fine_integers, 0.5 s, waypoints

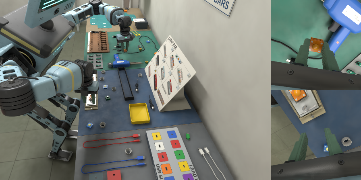R 398 -211 87, 1 1 -100, 100 4 1, 36. L 492 359 90, 0 0 -100, -82 -57 0, 25. Base. Camera 691 -859 770, -6 75 -66, 99 12 4
39847,-21075,8732,-21793,-22601,-147,3633,49173,35911,9038,-27843,14467,32,2529,0,0,0

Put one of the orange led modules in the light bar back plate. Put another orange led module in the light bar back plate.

42322,-30033,7060,-24680,-19475,-29,3633,43325,19691,8998,-26855,16286,45,2025,-16,-19,1
